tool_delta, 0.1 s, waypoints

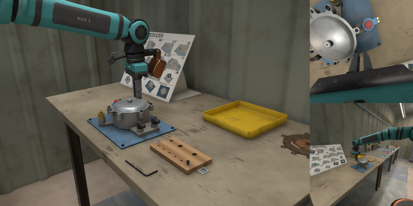R -77 299 936, -1 100 0, -41 -1 91, 12. Base. Camera 383, -2 34 94, 100 5 0

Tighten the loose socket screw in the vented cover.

R481494502501500470501 B500500500
